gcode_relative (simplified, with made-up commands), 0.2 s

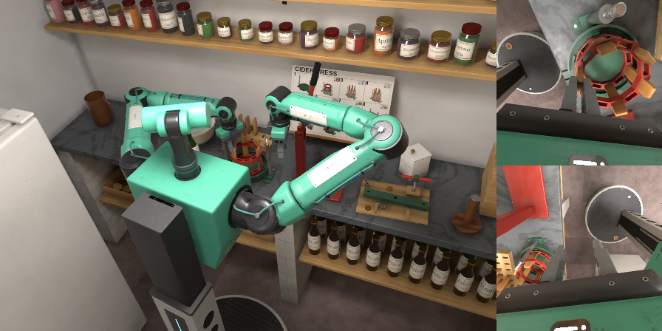R 380 -144 360, -1 0 -100, -95 -31 1, 42. L 494 164 174, 0 2 -100, 92 -38 -1, 8. Base. Camera -611 -712 1341, 60 44 -67, 50 -86 -11

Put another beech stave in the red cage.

T2 G91 G1 X0.0 Y0.4 Z-13.8 A0.0 B0.0 C0.0 S0.0
